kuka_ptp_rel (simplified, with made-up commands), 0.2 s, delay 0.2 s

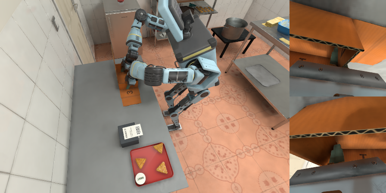R joints 138 16 -127 104 71 -62 84, 563 -103 32, 50 -13 -86, -12 97 -21, 0. L joints 137 17 -126 106 78 -58 99, 529 85 18, 38 4 -92, -11 99 0, 3. Torso joints 415. Base. Camera 476 850 911, -7 -59 -81, -99 12 -1

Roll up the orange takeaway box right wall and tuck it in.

R: GRIP(0.8)
L: PTP_REL {A1 0.00, A2 0.02, A3 -0.01, A4 0.05, A5 -0.04, A6 0.00, A7 0.04}
L: GRIP(0.2)
